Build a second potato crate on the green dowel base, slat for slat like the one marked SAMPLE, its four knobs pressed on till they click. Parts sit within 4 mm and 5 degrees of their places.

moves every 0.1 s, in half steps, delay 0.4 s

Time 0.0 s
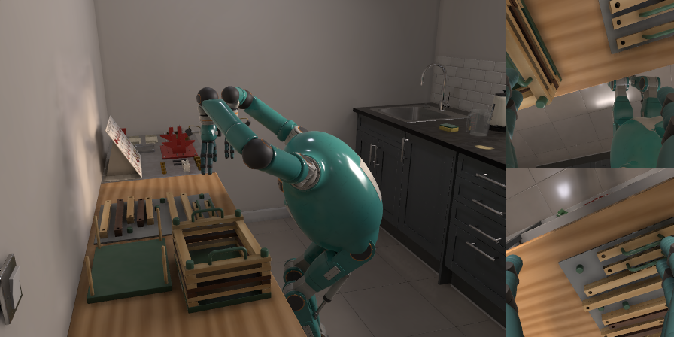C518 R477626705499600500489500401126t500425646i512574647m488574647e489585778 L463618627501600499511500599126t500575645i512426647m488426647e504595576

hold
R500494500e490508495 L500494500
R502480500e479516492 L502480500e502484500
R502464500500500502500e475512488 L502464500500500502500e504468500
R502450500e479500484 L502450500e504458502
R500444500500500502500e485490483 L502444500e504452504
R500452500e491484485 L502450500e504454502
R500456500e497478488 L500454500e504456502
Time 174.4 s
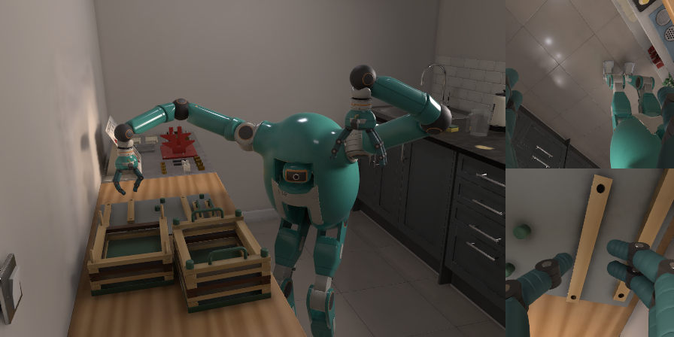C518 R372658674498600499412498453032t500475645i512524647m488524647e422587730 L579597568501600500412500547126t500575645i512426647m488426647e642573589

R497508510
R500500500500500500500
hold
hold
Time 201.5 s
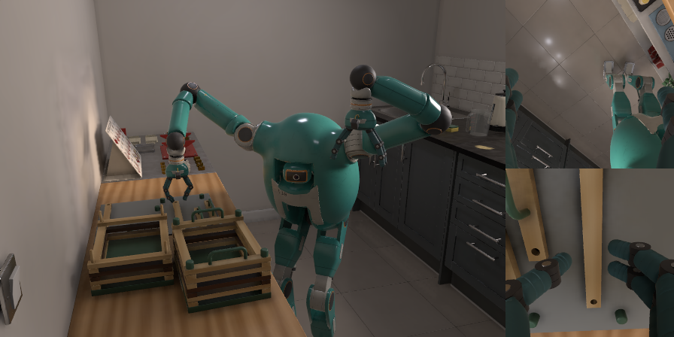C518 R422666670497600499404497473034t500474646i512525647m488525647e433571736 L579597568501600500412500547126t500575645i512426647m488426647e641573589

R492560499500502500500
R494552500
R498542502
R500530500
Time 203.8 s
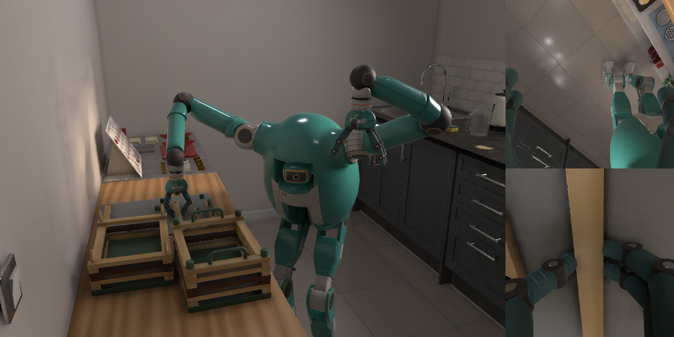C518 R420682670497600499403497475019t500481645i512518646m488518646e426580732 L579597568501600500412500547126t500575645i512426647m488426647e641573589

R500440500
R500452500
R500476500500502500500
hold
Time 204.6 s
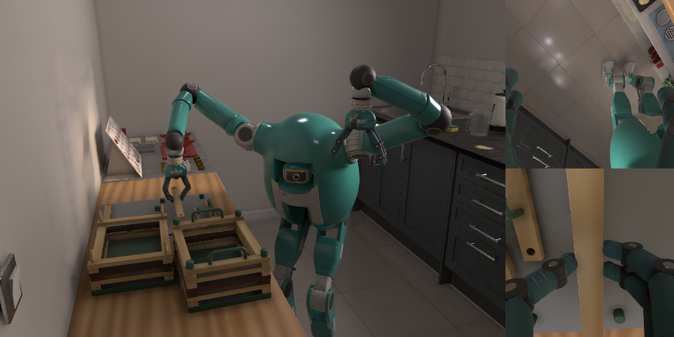C518 R421666670497600499403496475019t500481645i512518646m488518646e433571736 L579597568501600500412500547126t500575645i512426647m488426647e641573589

R499430490
R500416476
R501418456
R501434432
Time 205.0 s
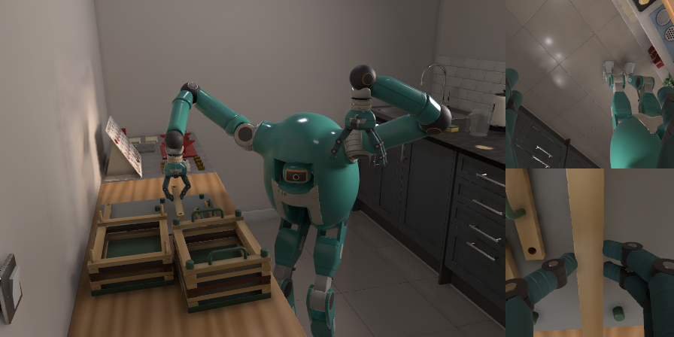C518 R421663670497600499403496475019t500481645i512518646m488518646e433571736 L579597568501600500412500547126t500575645i512426647m488426647e641573589

R500454418
R500476418500500502500e411636429
R501490416e425638410
R501494406
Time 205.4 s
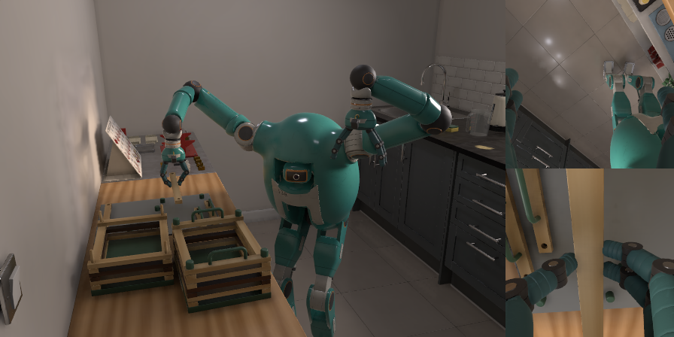C518 R421648665497600498403496475019t500481645i512518646m488518646e435569737 L579597568500600500412500547126t500575645i512426647m488426647e641573589

R504498400e469576379
R506502398e489530387
R504502398498500502500e500504402
R504502400e508496404
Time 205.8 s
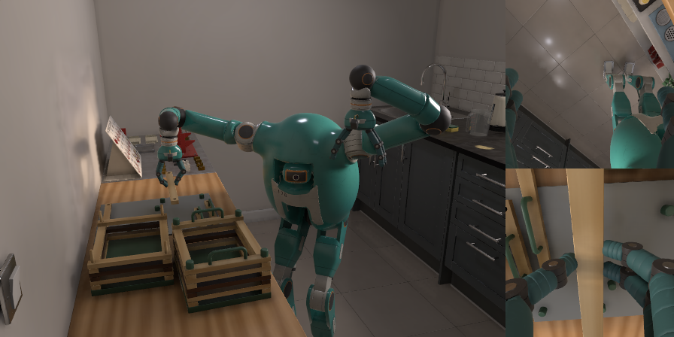C518 R421641645497600498403497476019t500481645i512518646m488518646e418594722 L578597568501600500412501547126t500575645i512426647m488426647e641573589

R504500400498502500500e513492407
R502500402e519494409
R501504406e523504414
R503506412
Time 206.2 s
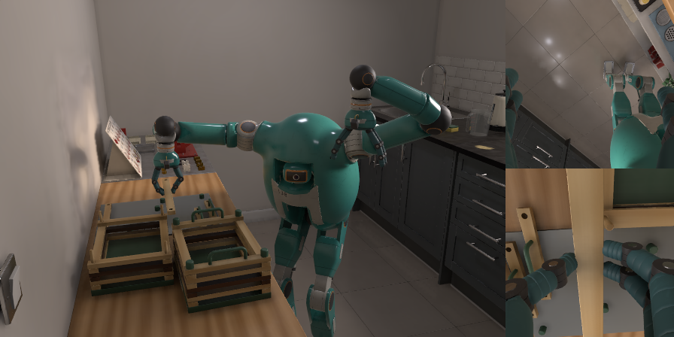C518 R423641623497600499403496476019t500481645i512518646m488518646e415604697 L579597567501600500412500547126t500575645i512426647m488426647e641573589

R502514422
R501520438
R501526456
R500518478
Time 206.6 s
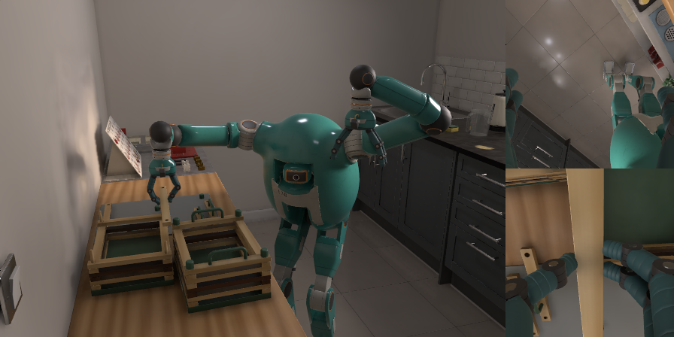C518 R424641602497600499403497477019t500481645i512518646m488518646e419603677 L579597567501600500412500547126t500575645i512426647m488426647e641573589

hold
hold
hold
R478498498498500500500
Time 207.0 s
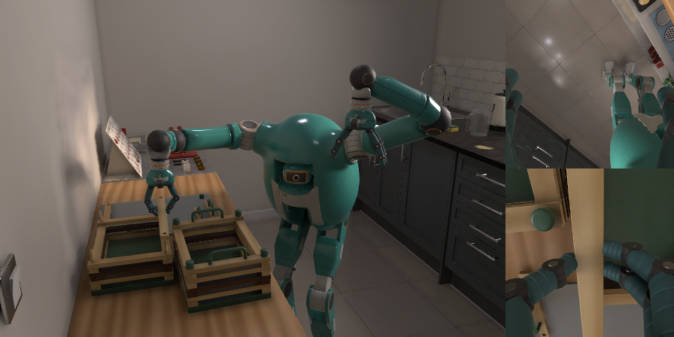C518 R425646590497600499403497476019t500481645i512518646m488518646e424606664 L579597567501600500412500547126t500575645i512426647m488426647e641573589

R458498495
R468498496498500500500
hold
hold
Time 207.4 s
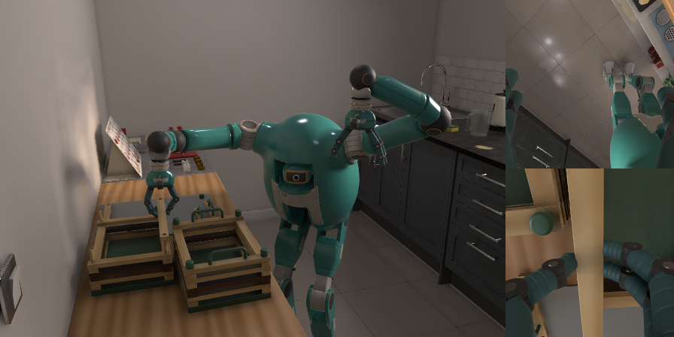C518 R424646589496600499403496476019t500481645i512518646m488518646e425606663 L579597568501600500412500547126t500575645i512426647m488426647e641573589

hold
hold
R508502503
R516504505
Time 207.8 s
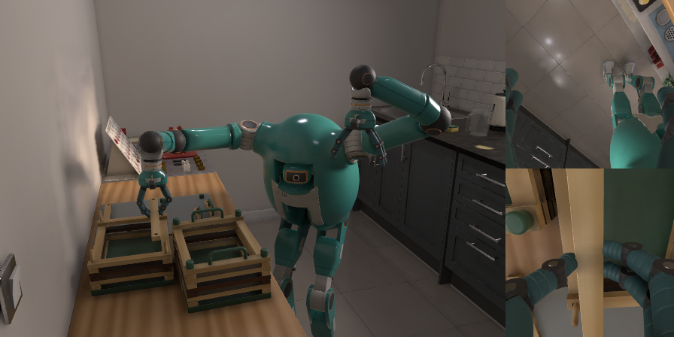C518 R419646589497600498403496476019t500481645i512518646m488518646e425606663 L579597567501600500412500547126t500575645i512426647m488426647e641573589

R520504506
R520504506502500498500
R520504504
R518504503
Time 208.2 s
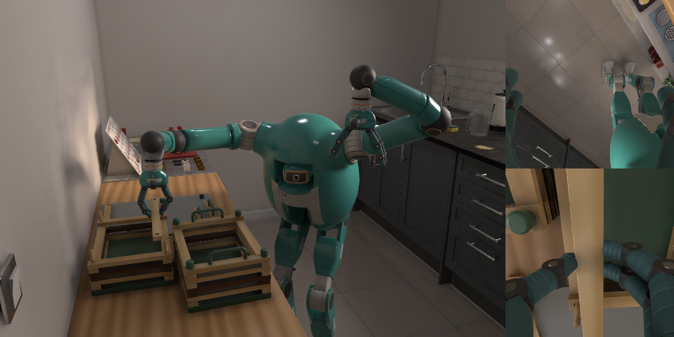C518 R420646589496600498403496476019t500481645i512518646m488518646e425606663 L579597567501600500412500547126t500575645i512426647m488426647e641573589

R510506503
R504510502
R500514500
R500518500
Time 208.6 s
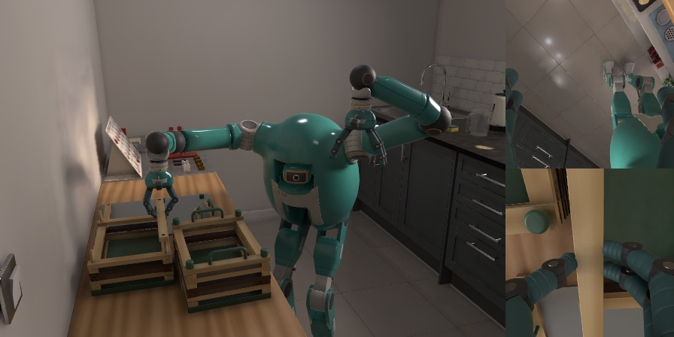C518 R424647590497600498403497476019t500481645i512518646m488518646e424607664 L579597567501600500412500547126t500575645i512426647m488426647e641573589

R500532500
R500542500
R500538500
R500526500
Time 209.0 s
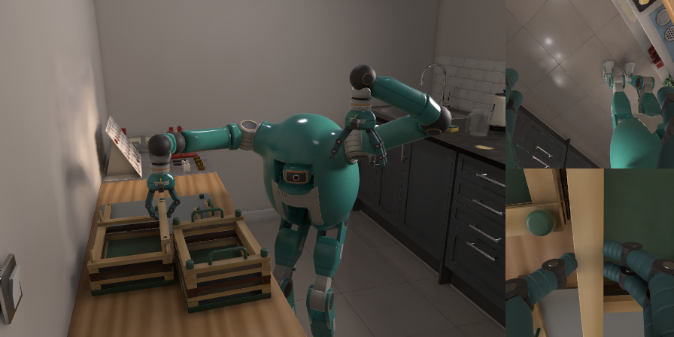C518 R425649590497600499403497476019t500481645i512518646m488518646e424608665 L579597568501600500412500547126t500575645i512426647m488426647e641573589

R500512500
hold
Rt500528486i500477490
hold
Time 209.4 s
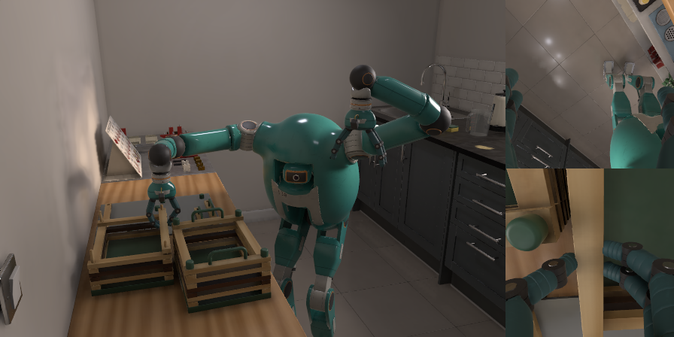C518 R425657590497600499403497476019t500481645i512518646m488518646e423612665 L579597567501600500412500547126t500575645i512426647m488426647e641573589

Rt500522491i500482493m500482493
Rt500508497i500494498m500494498
Rt500499500i500501500m500501500
Rt500498500i500502500m500502500
Rt500497500i500503500m500503500
Rt500497500i500503500m500503500
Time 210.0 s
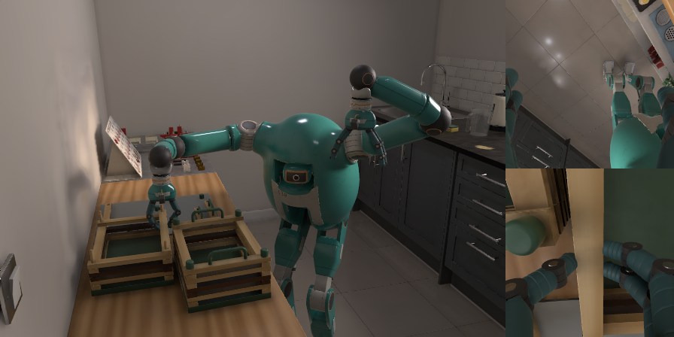C518 R425658590497600499403497476020t500481645i512518646m488518646e423612665 L579597568501600500412500547126t500575645i512426647m488426647e641573589

Rm500503500
Ri500502500m500503500
R500496502t500499500i500502500
R493470508t500499500e498478506
R483446517m500501500
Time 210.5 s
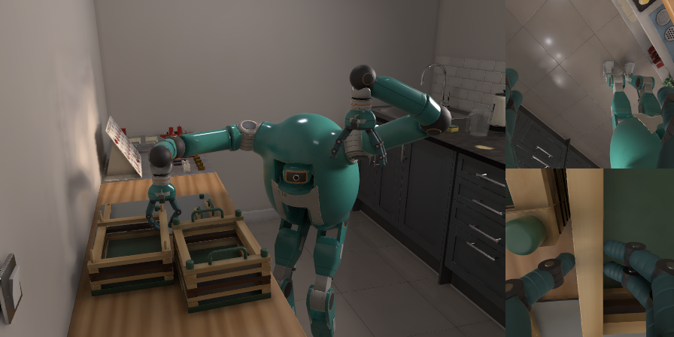C518 R425658590497600499403497476026t500478645i512521646m488521646e423612666 L579597568501600500412500547126t500575645i512426647m488426647e641573589

R459454539t500499500
R437480561
R426500572
R424512574
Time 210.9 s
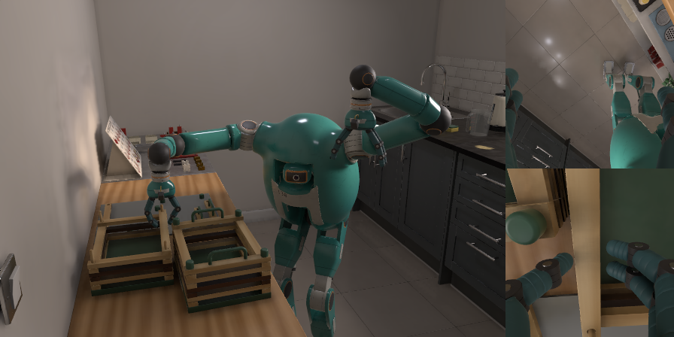C518 R424654591497600498403497476031t500475645i512524646m488524647e423611666 L579597567501600500412500547126t500575645i512426647m488426647e641573589

R424516572
R424516572
R424516572502498500500e491488563
R424516572
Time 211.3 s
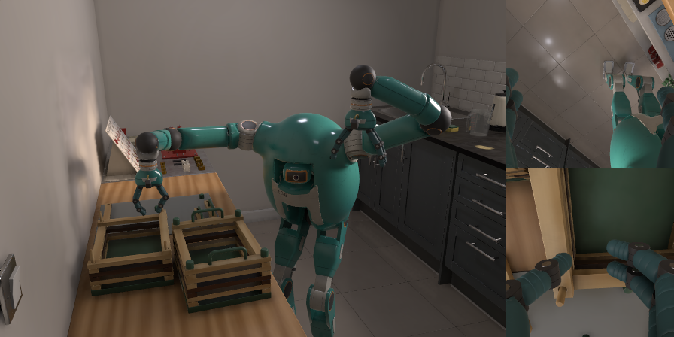C518 R410650604497600498403497476032t500475645i512524646m488524647e418607677 L579597568501600500412500547126t500575645i512426647m488426647e641573589

R424516572
R424518572
R422516572
R422516572
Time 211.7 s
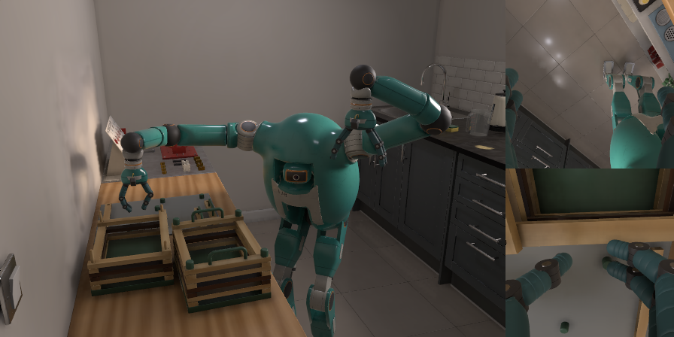C518 R393654620497600499403497476032t500475645i512524646m488524647e415606691 L579597568500600500412500547126t500575645i512426647m488426647e641573589

R424514572
R424516572
R422516570
R424518568
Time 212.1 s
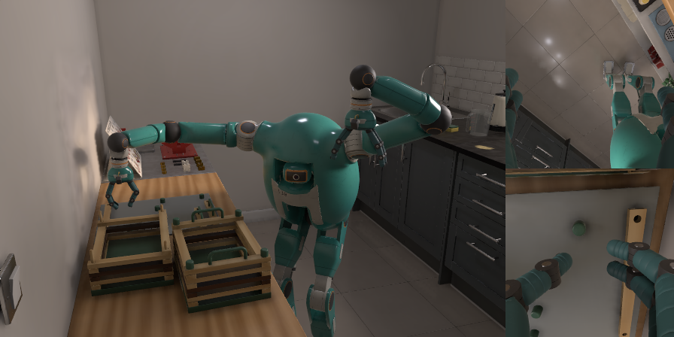C518 R376658636498600499403497476032t500475645i512524646m488524647e414605701 L579597568501600500412500547126t500575645i512426647m488426647e641573589

R437526557502498500500
R452530544
R472520524
hold
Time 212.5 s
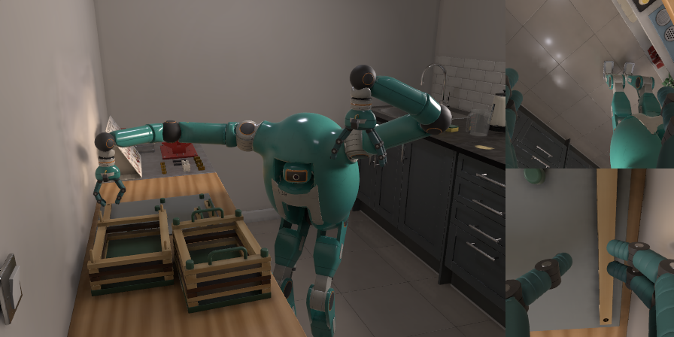C518 R359661652498600499403498476032t500475645i512524646m488524647e414606705 L579597568500600500412500547126t500575645i512426647m488426647e641573589

hold
hold
R500500502
hold
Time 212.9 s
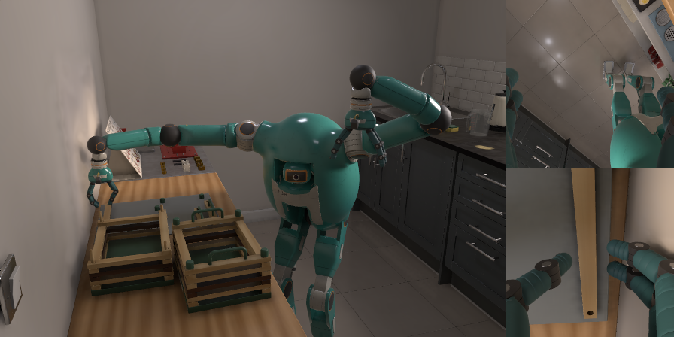C518 R351666660499600499403498475032t500475645i512524646m488524647e414609702 L579597568501600500412500547126t500575645i512426647m488426647e641573589

R500516502
R504546504498502500500
R506562506e499514514
R502558506
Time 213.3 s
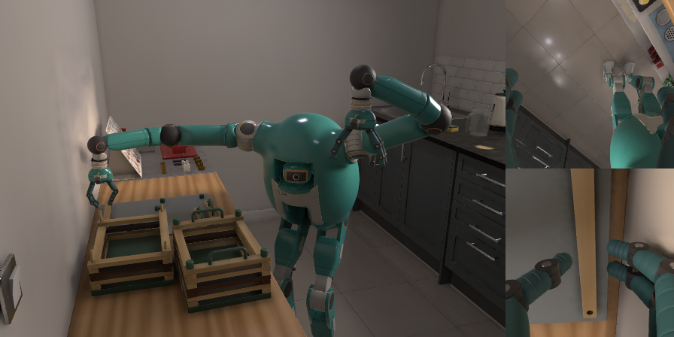C518 R351666660498600500403498475032t500475645i512524646m488524647e414609702 L579597568501600500412500547126t500575645i512426647m488426647e641573589

R500546502
R502540500
R502526500
R500512500
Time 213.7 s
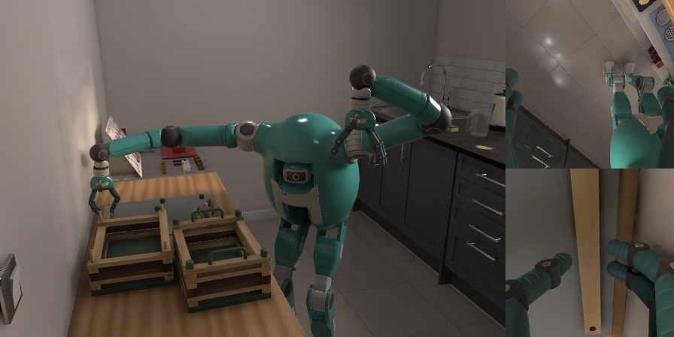C518 R351676661498600499403498476032t500475645i512524646m488524647e414611704 L579597568501600500412500547126t500575645i512426647m488426647e641573589

hold
hold
hold
Rt500504500i500495500m500495500
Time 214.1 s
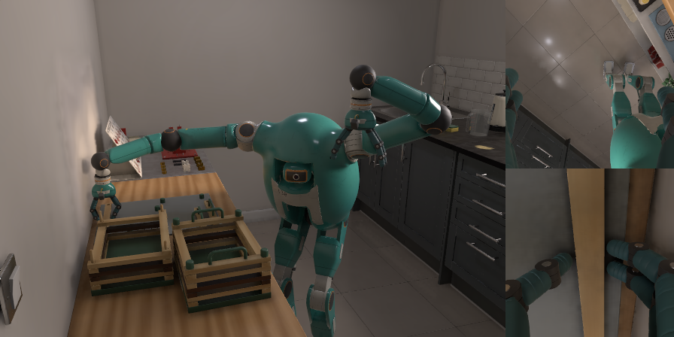C518 R351683661498600499403498476032t500475645i512524646m488524647e414615704 L579597568501600500412500547126t500575645i512426647m488426647e641573589

R500502500500500502500
Rt500504500m500495500
Rt500504500i500495500m500495500
Rt500504500i500495500m500495500
Rt500499500i500498500m500499500
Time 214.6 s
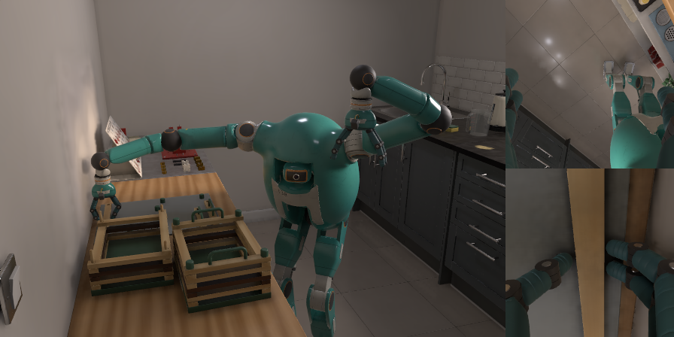C518 R352683661498600499403498476029t500476645i512522646m488522647e414615704 L579597568501600500412500547126t500575645i512426647m488426647e641573589

Rt500510496i500493497m500492497
Rt500522490i500484493m500484493
Rt500530485i500478490m500478490
hold
R500494500m500478491
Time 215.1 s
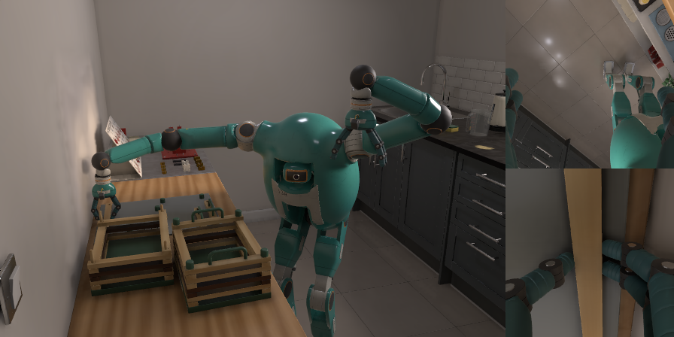C518 R351683661497600499403497476023t500478645i512518647m488518647e414614705 L579597568501600500412500547126t500575645i512426647m488426647e641573589

R498480500t500527487
R498464500
R500450500
R502440500
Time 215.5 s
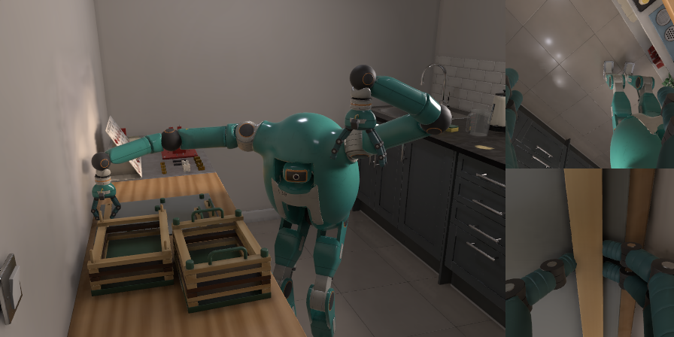C518 R351683661497600499403497476020t500480644i512517646m488517646e414615705 L579597568501600500412500547126t500575645i512426647m488426647e641573589

R500438500
R500452500
R500476500
hold
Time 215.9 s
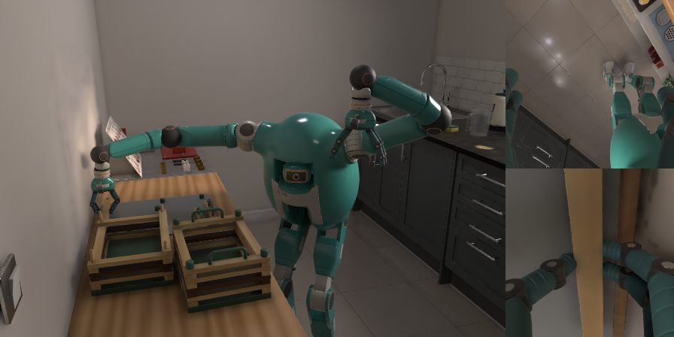C518 R351674661497600499403497476020t500480644i512517646m488517646e414612705 L579597568501600500412500547126t500575645i512426647m488426647e641573589

hold
R516476503
R535448509502500498500
R553430516
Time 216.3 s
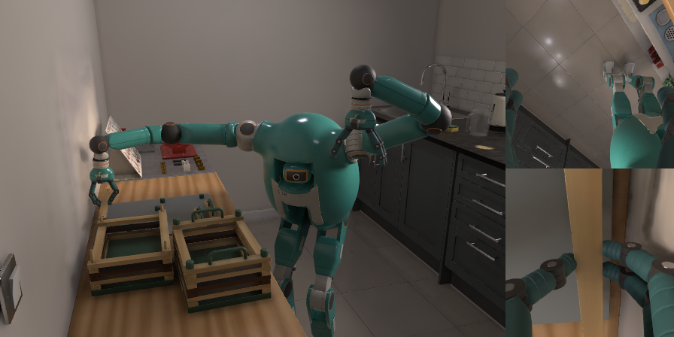C518 R351666661497600499403497476019t500480644i512517646m488517646e414608706 L579597568501600500412500547126t500575645i512426647m488426647e641573589

R563428517500500498500
R567426517500500496500
R569428517
R569430517500500496500
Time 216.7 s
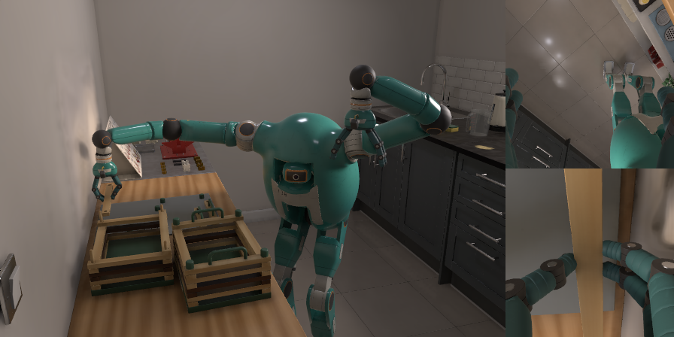C518 R356659662498600500403498476019t500480644i512517646m488517646e415604710 L579597568501600500412500547126t500575645i512426647m488426647e641573589

R563438517
R537462509
R512488503
R500500500
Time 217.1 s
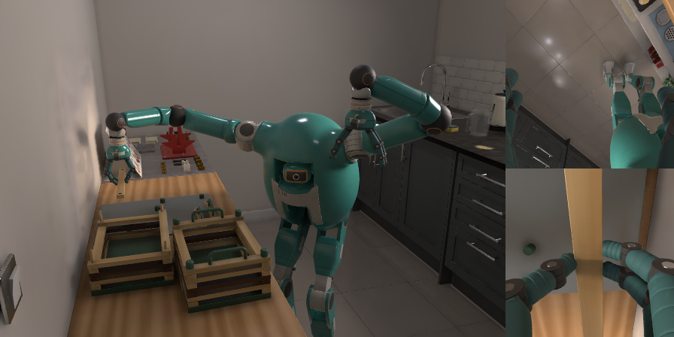C518 R370643666499600500403498476019t500480644i512517646m488517646e419593723 L579597567501600500412500547126t500575645i512426647m488426647e641573589

hold
hold
B502502500
B507507500
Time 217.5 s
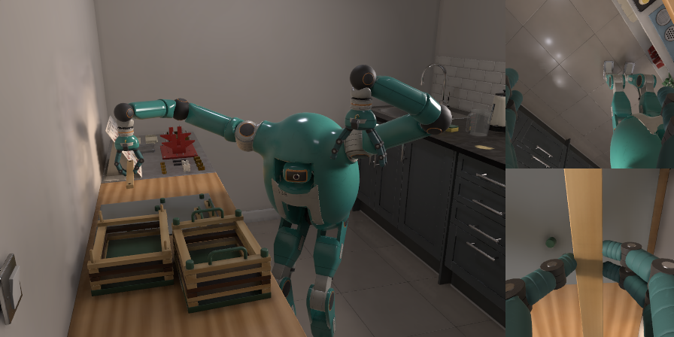C518 R377636668500600500403499476019t500480644i512517646m488517646e422587728 L579597568501600500412500547126t500575645i512426647m488426647e641573589

B513512500
B518516500
B522520500
B526524499
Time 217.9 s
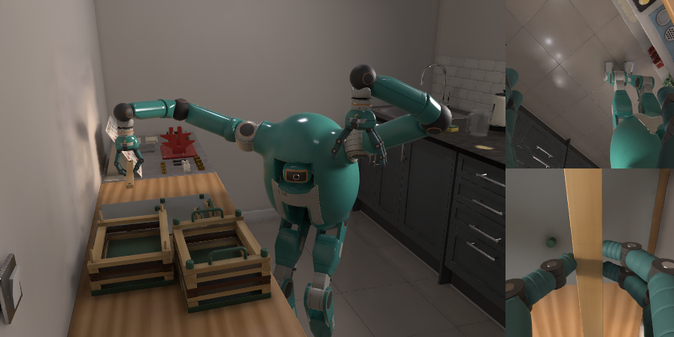C518 R377636668500600499403500476019t500480644i512517646m488517646e422587728 L579597567501600500412501547126t500575645i512426647m488426647e642573589

B530528499
B534531500
B537533500
B538535500
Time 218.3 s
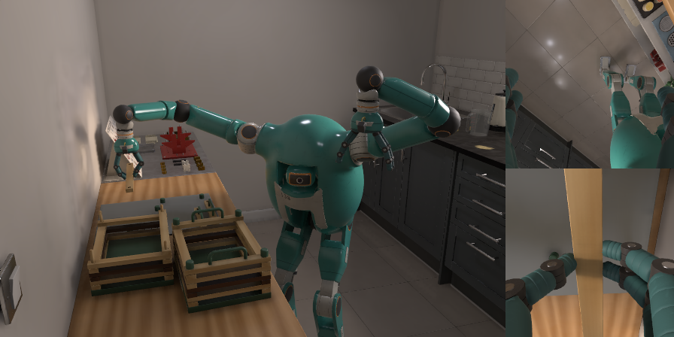C518 R380637657500600499403500476019t500480644i512517646m488517646e424587719 L582597556501600500412501547126t500575645i512426647m488426647e644573579

B539536499
B540537499
B541537499
B541537500
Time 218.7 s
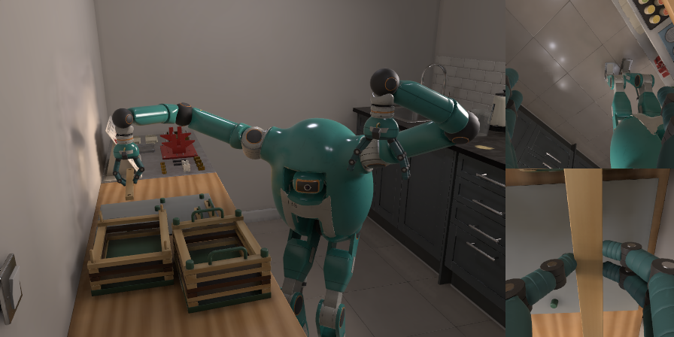C518 R385636637500600500403500476019t500480644i512517646m488517646e429587700 L587597536501600500412500547126t500575645i512426647m488426647e649573560

B539535500
B537534500
B534531499
B531529499
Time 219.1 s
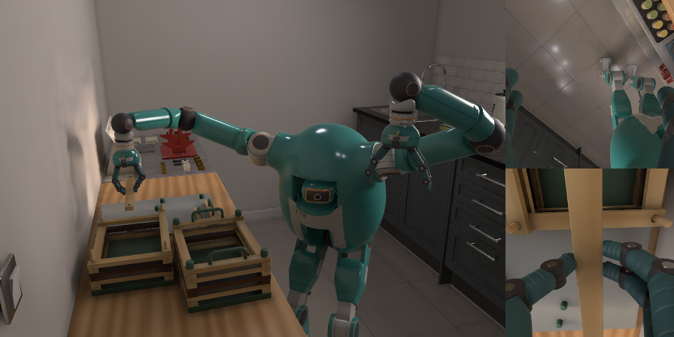C518 R391636614500600500403500476019t500480644i512517646m488517646e435587677 L592597513501600500412500548126t500575645i512426647m488426647e654573537

B528525500
B524522500
B519517500
B514513500
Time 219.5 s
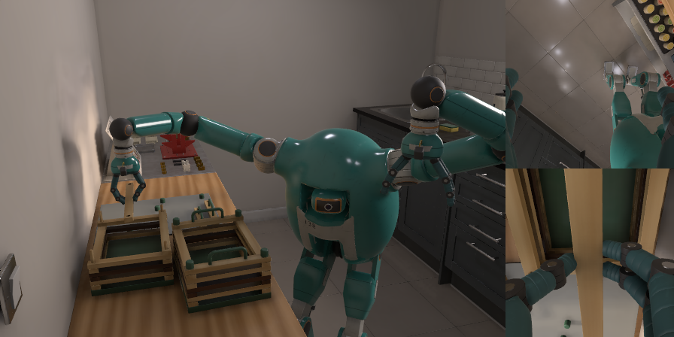C518 R396636593500600500403500476019t500480644i512517646m488517646e441587656 L597597492500600500412500548126t500575645i512426647m488426647e660573515

B509509500
hold
hold
Ri500478490m500477490
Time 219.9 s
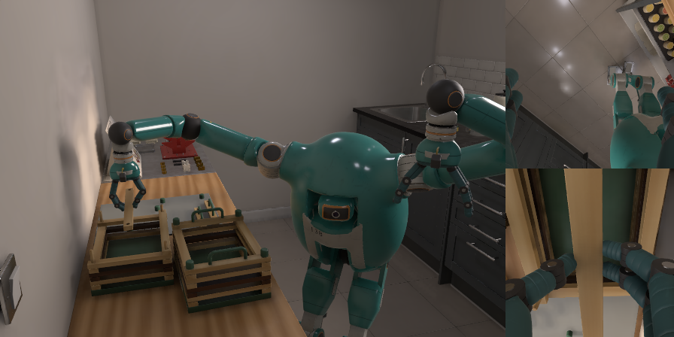C518 R400636580500600500403500476019t500480644i512517646m488517646e444587642 L601597479500600500412500548126t500575645i512426647m488426647e663573501

hold
hold
hold
hold
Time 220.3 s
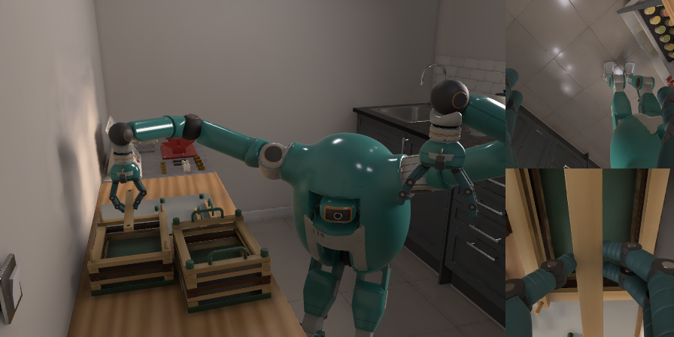C518 R400636579500600500403500476019t500480644i512517646m488517646e445587639 L601597477501600500412500548126t500575645i512426647m488426647e664573498

hold
R469508492500500502500
R435518483500502504500
R414528475498502504500
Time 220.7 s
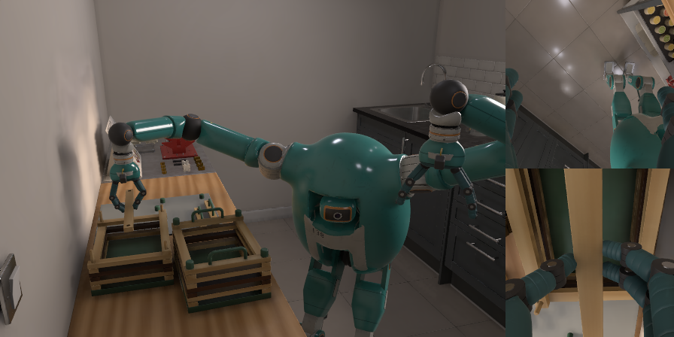C518 R400636579500600500403500476019t500480644i512517646m488517646e445587639 L601597477501600500412500548126t500575645i512426647m488426647e664573498

R406530475498502504500
R416532477500502504500
R435532481502502506500
R465520489
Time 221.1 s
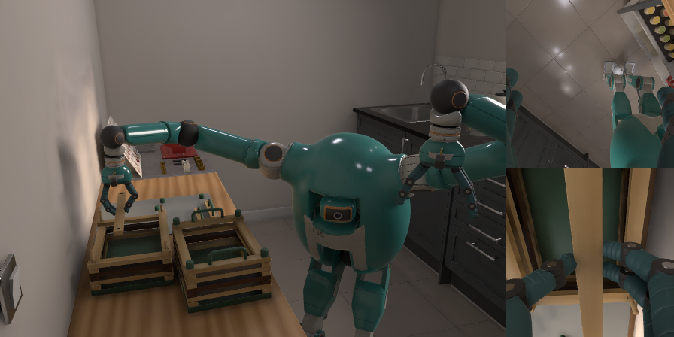C518 R391639577499600499403498477019t500480644i512517646m488517646e442591634 L601597477501600500412500548126t500575645i512426647m488426647e664573498

R486506497
hold
hold
R500504500498498500500
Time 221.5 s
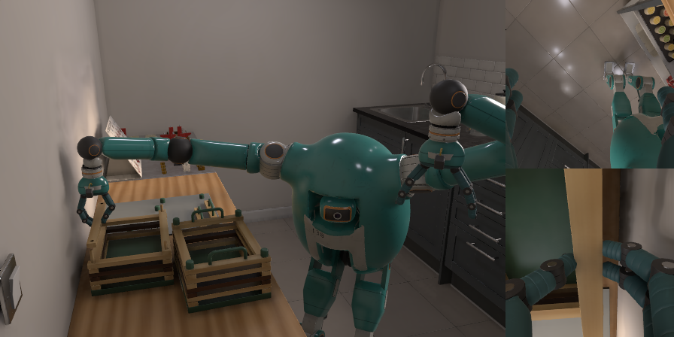C518 R376646572497600499402497478019t500480644i512517646m488517646e438601616 L601597477501600500412500548126t500575645i512426647m488426647e664573498

R500508502
R500510502
R500512500
R500514500
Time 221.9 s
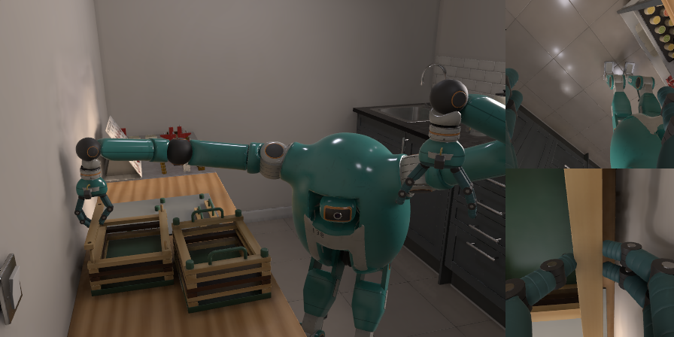C518 R375647572496600499402496478019t500480644i512517646m488517646e438602615 L601597477501600500412500548126t500575645i512426647m488426647e664573498

R500518498
R500530500
R502542500500498500500
R500538500
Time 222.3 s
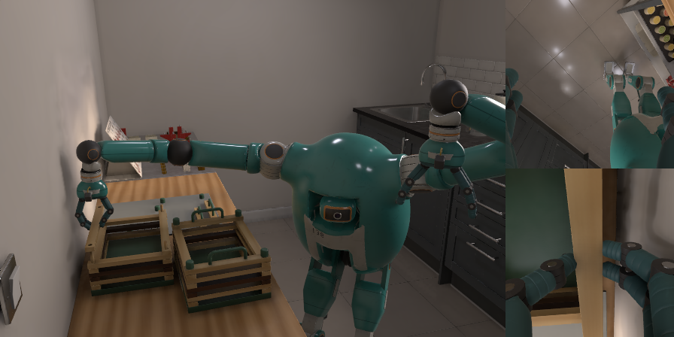C518 R375649572496600499403496478019t500480644i512517646m488517646e438603616 L601597477501600500412500548126t500575645i512426647m488426647e664573498

R500526500
R500512500
hold
hold
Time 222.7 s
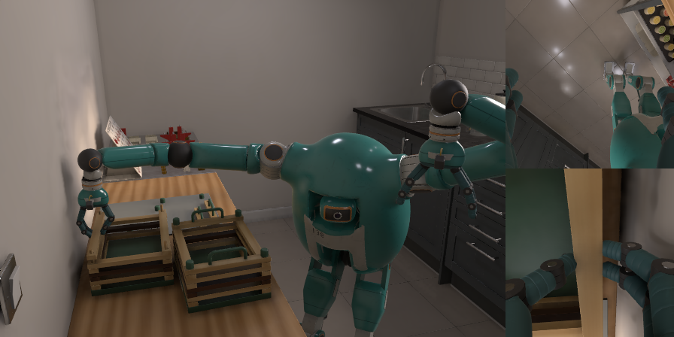C518 R375656572496600499403496477019t500480644i512517646m488517646e438605617 L601597477501600500412500548126t500575645i512426647m488426647e664573498

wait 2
R500500500t500514495i500488496m500488496
Rt500501500i500499500m500499500
Rt500499500i500501500m500501500
Rt500498500i500503500m500503500
Rt500498500i500503500m500503500
hold
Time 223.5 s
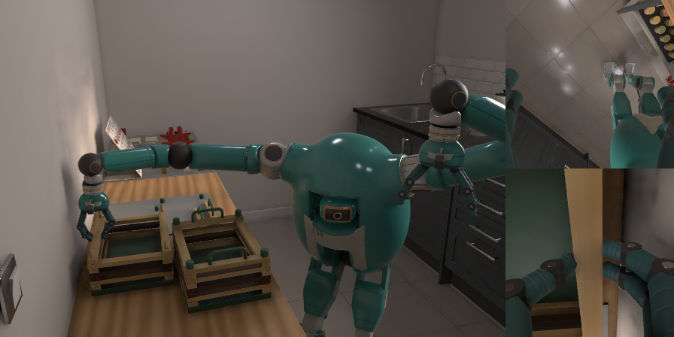C518 R375659572496600498403496477020t500480644i512517646m488517646e438607617 L601597477501600500412500548126t500575645i512426647m488426647e664573498

hold
Ri500503500m500503500
Rt500499500m500503500
Ri500503500m500503500
R504484500t500498501
